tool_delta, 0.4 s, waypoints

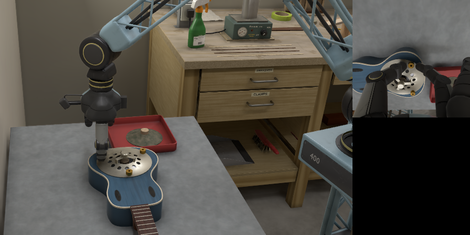R -153 694 1127, 0 100 -1, -17 1 99, 21, tips 0 -23 176, 30 124 157, 0 21 178, -30 125 157. Camera 780, 3 46 89, 100 -7 0

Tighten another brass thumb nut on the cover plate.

R500499498500500409499t500500500i500501500m500499500r500500500
